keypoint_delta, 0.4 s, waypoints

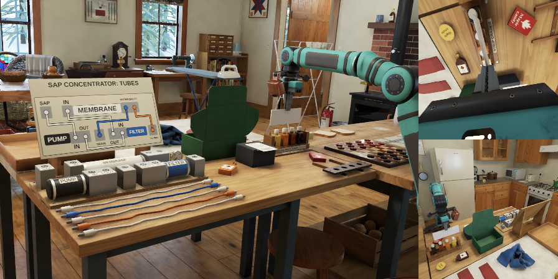R 360 288 1855, -1 100 -1, 60 0 -80, 3. Base. Camera 495, 1 24 97, 100 -5 0

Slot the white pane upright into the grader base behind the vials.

R507532553503501497498501504 B500500500
